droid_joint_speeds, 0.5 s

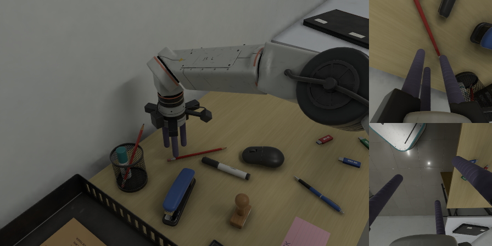R joints 128 22 78 111 94 97 -127, 434 35 238, 0 0 -100, 0 100 0, 116. L joints 104 21 -40 38 61 -85 70, 700 637 29, 0 0 -100, -100 3 0, 38. Torso joints 603. Camera 63 636 614, 78 -3 -62, -8 -100 -5

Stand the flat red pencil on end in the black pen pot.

[0.00, 0.00, 0.00, 0.00, 0.00, 0.00, 0.00, 0.00, -0.01, -0.03, -0.10, 0.13, 0.09, 0.08, 0.21, 0.80, 0.001]
